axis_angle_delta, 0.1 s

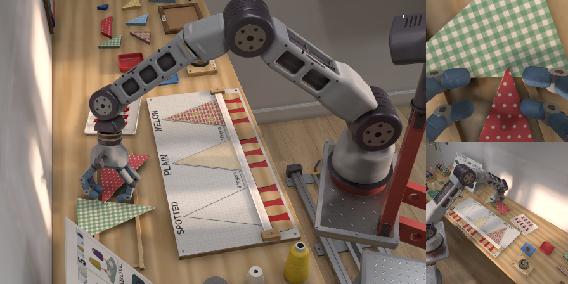R 921 273 19, -3 37 -93, 100 9 0, 48, tips 18 -32 131, 18 32 131, -18 32 130, -18 -32 130. Base. Camera 451 1183 1074, 16 -73 -66, -97 -22 1

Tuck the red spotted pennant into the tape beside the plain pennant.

position: -1.1 -0.2 0.0; rotation: 0.10 -0.13 0.99 3.0; gripper: 4.8; thumb: 0.0 0.0 0.0; index: 0.0 0.0 0.0; middle: 0.0 0.0 0.0; ring: 0.0 0.0 0.0
base: 0.0 0.0 0.0
